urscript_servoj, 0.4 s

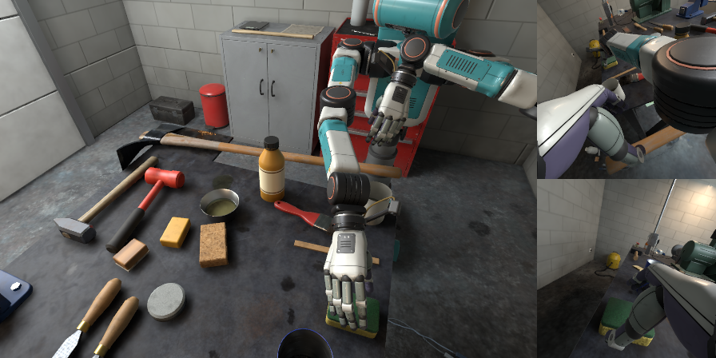R joints 91 1 -87 22 77 -26 38, 864 -4 56, 33 40 -85, 94 -11 32, 87, tips 15 -4 122, 21 98 121, 4 99 123, -13 99 120, -28 98 101. L joints 104 23 -76 129 -107 97 -61, 395 -66 152, -8 -32 -94, -98 -13 13, 71, tips 16 -5 122, 21 -90 122, 4 -91 123, -13 -91 119, -28 -91 104. Torso joints 320. Camera 1171 -63 595, -70 -29 -65, -37 93 -2
servoj([1.5879, 0.0109, -1.5153, 0.3826, 1.3373, -0.4521, 0.6643]) # right
rq_move(15) # right
set_thumb([0.015, -0.004, 0.122]) # right
set_index([0.021, 0.098, 0.121]) # right
set_middle([0.004, 0.099, 0.123]) # right
set_ring([-0.013, 0.099, 0.120]) # right
set_little([-0.028, 0.098, 0.101]) # right
servoj([1.8229, 0.3952, -1.3277, 2.2578, -1.8750, 1.6919, -1.0689]) # left
rq_move(61) # left
set_thumb([0.016, -0.005, 0.122]) # left
set_index([0.021, -0.090, 0.122]) # left
set_middle([0.004, -0.091, 0.123]) # left
set_ring([-0.013, -0.091, 0.119]) # left
set_little([-0.028, -0.091, 0.104]) # left
set_torso([0.320])

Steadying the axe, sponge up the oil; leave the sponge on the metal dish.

servoj([1.5493, -0.0244, -1.4745, 0.3052, 1.3706, -0.4233, 0.5725]) # right
rq_move(16) # right
rq_move(62) # left
set_thumb([0.015, -0.005, 0.122]) # left
set_ring([-0.013, -0.092, 0.119]) # left
